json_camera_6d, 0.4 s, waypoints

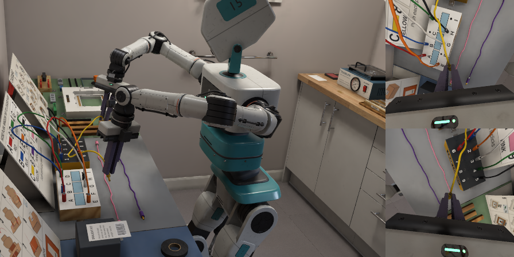R -361 -42 1802, -30 90 31, -94 -34 9, 10. L -268 131 1414, -29 89 35, 68 -6 73, 10. Base. Camera 840, 10 -92 -39
{"right": {"position": [-0.361, -0.042, 1.802], "rotation": [-0.185, 0.265, -0.946, -0.937, -0.337, 0.089], "gripper": 0.010}, "left": {"position": [-0.268, 0.131, 1.414], "rotation": [-0.674, -0.446, 0.589, 0.680, -0.063, 0.730], "gripper": 0.010}, "base": [0.000, 0.000, 0.000]}

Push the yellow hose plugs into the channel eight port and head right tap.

{"right": {"position": [-0.415, -0.019, 1.763], "rotation": [-0.261, -0.042, -0.964, -0.895, -0.364, 0.258], "gripper": 0.000}, "left": {"position": [-0.358, 0.124, 1.434], "rotation": [-0.673, -0.649, 0.353, 0.568, -0.148, 0.810], "gripper": 0.000}, "base": [0.000, 0.000, 0.000]}
